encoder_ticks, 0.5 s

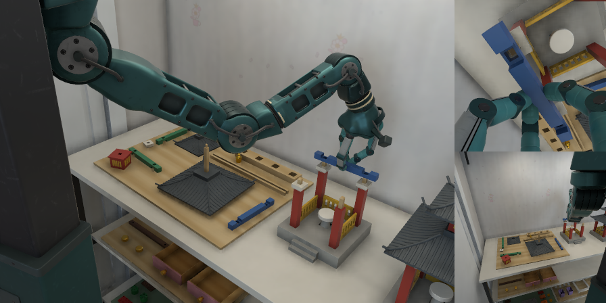R joints 45 50 70 -13 -86 -150, 490 -417 192, 8 10 -99, -25 96 8, 8, tips 0 -6 153, 21 12 152, -6 3 153. Torso joints 645. Base. Camera -465 -523 732, 79 36 -50, 42 -91 2
2559,2616,2843,1898,1065,337,8,0,-6,153,21,12,152,-6,3,153,645,0,0,2048

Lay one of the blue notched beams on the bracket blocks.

2559,2603,2833,1897,1088,343,0,0,8,144,6,3,145,12,-7,140,645,0,0,2048
